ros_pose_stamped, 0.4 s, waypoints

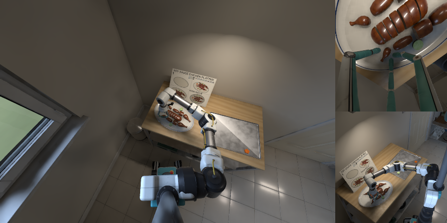R 563 11 48, 1 0 -100, -99 16 -1, 30, tips 0 -43 200, 9 6 200, -9 6 200. Base. Camera 65 -7 1036, 48 -2 -87, -4 -100 0
pose: {position: {x: 0.5632, y: 0.0109, z: 0.0481}, orientation: {x: -0.648, y: 0.761, z: -0.003, w: 0.002}}
gripper: {position: 0.0300}
thumb: {thumb_x: 0.0000, thumb_y: -0.0427, thumb_z: 0.1995}
index: {index_x: 0.0091, index_y: 0.0056, index_z: 0.1999}
middle: {middle_x: -0.0092, middle_y: 0.0056, middle_z: 0.1997}
base: {forward: 0.0000, left: 0.0000, turn_left: 0.000}

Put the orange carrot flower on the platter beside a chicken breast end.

pose: {position: {x: 0.5202, y: -0.0701, z: 0.0835}, orientation: {x: -0.639, y: 0.770, z: 0.002, w: -0.001}}
gripper: {position: 0.0298}
thumb: {thumb_x: 0.0000, thumb_y: -0.0430, thumb_z: 0.1996}
index: {index_x: 0.0087, index_y: 0.0057, index_z: 0.1998}
middle: {middle_x: -0.0092, middle_y: 0.0054, middle_z: 0.1997}
base: {forward: 0.0001, left: -0.0001, turn_left: 0.000}
